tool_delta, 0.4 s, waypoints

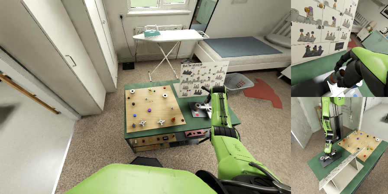R 508 641 457, 0 100 0, 78 0 63, 8, tips 3 31 125, 27 63 125, 6 44 70, -10 42 62. Base. Camera 734, 0 80 60, 100 0 0

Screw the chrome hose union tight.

R500500500500500500492t515512496i490490496m500500499r500500499 B500500500
